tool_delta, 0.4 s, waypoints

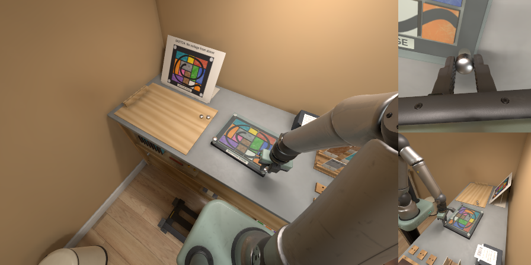R 297 633 241, 0 100 0, 94 0 -34, 23. Base. Camera 690, 0 82 57, 100 0 0

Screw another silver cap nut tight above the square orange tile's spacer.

R500500501500500611477 B500500500
